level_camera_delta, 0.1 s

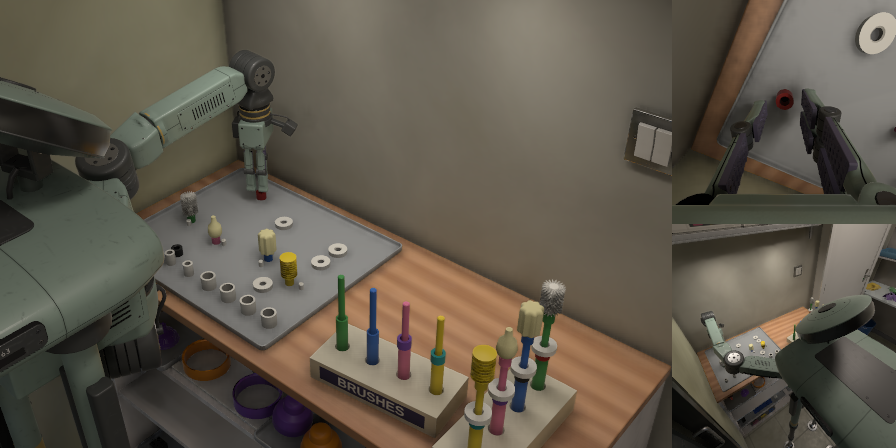R -179 938 1539, 0 100 0, -18 0 -98, 37. Base. Camera 993, -1 57 82, 100 2 0

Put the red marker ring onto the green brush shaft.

R500500500500500500500 B500500500
